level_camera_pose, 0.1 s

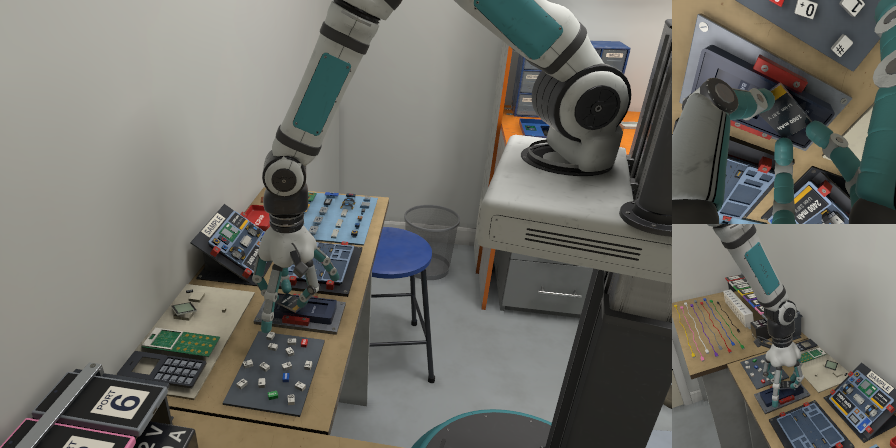R -89 588 812, -1 100 0, -80 -1 60, 40, tips 0 -27 147, 97 -32 141, 17 24 147, -17 23 147, -97 -32 141. Base. Camera 637, 0 47 88, 100 0 0
R478647453499600500420499560040t500500500i500500500m500500500r500500500l500500500 B500500500

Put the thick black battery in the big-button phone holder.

R486647453500600501405500531026t500504498i501500500m498497499r503496498
